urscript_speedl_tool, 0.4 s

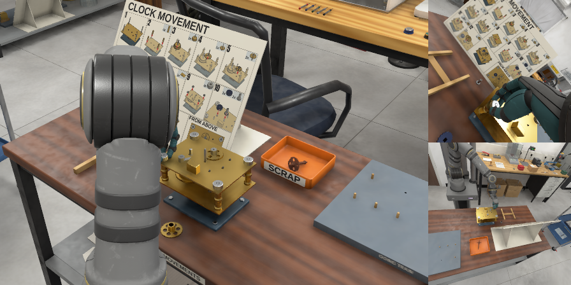R -104 584 799, 1 100 0, 51 0 86, 10, tips 13 28 104, 20 51 105, 5 51 106. Base. Camera 702, 0 57 82, 100 1 0

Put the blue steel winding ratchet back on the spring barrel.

speedl(in_tool([0.000, 0.000, 0.000, 0.00, -0.01, 0.68]), a=5)
rq_move(255)
set_thumb([-0.003, 0.000, 0.000])
set_index([0.000, 0.000, 0.000])
set_middle([0.000, 0.000, 0.000])
set_base([0.000, 0.000, 0.000])
